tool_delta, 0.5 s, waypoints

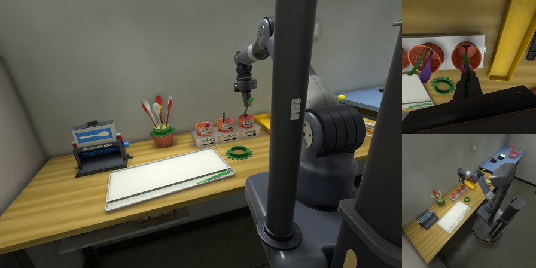R 211 298 1029, 6 99 -12, 87 0 50, 7. Base. Camera 468, -4 39 92, 100 9 0

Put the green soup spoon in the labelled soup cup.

R528498555499477500498
